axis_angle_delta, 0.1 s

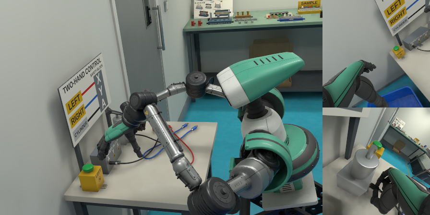R 669 -210 31, 11 0 -99, -1 -100 0, 2, tips 18 34 106, 18 57 108, 7 46 62, -11 44 55, -23 43 50. L 509 298 279, 0 0 -100, -100 0 0, 96, tips 15 12 123, 21 -106 124, 4 -106 125, -13 -107 122, -28 -104 102. Base. Camera 88 1185 892, 26 -86 -43, -96 -24 -12

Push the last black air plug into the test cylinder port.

right position: 0.4 -0.1 0.0; rotation: -0.11 -0.15 0.98 0.6; gripper: 0.0; thumb: 0.0 1.3 -0.7; index: 0.3 -1.4 -1.0; middle: 0.0 -0.1 0.1; ring: 0.0 0.0 0.1; little: 0.1 -0.1 0.1
left position: 0.0 0.0 0.0
base: 0.0 0.0 0.0
